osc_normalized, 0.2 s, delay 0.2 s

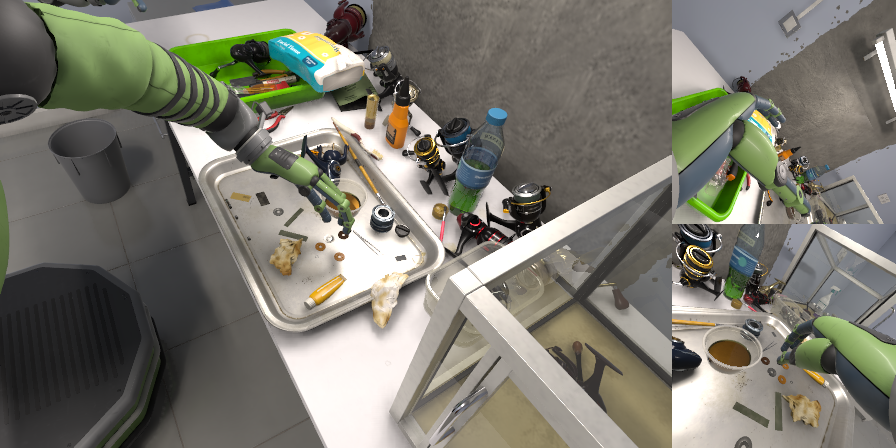R 674 -306 44, 17 -24 -95, 55 -78 30, 22, tips 22 69 140, 23 96 144, 6 115 144. L 594 151 262, 45 -89 -2, -89 -45 2, 118, tips 15 27 141, 23 -110 144, 6 -110 144. Camera 432 -773 641, 35 55 -76, 88 -48 6

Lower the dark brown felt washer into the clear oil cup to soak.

[0.028, -0.004, -0.072, 0.051, 0.041, 0.011, 0.63, 0.000, 0.000, 0.000, 0.000, 0.000, 0.000, 0.000, 0.000, 0.000, 0.000, 0.000, 0.000, 0.000, 0.000, 0.000, -1.00, 0.000, 0.000, 0.000, 0.000, 0.000, 0.000, 0.000, 0.000, 0.000]
